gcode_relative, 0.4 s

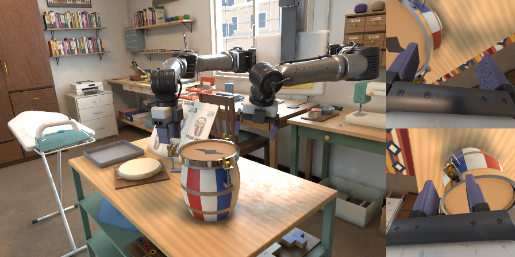R 705 -260 256, -1 0 -100, -100 10 1, 46. L 610 -15 263, -20 -23 -95, -26 95 -17, 94. Base. Camera 1433 201 536, -85 -44 -29, -44 89 -7

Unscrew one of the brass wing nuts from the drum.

T2 G91 G1 X12.8 Y-29.9 Z18.8 A8.6 B-6.2 C3.1 S94.0
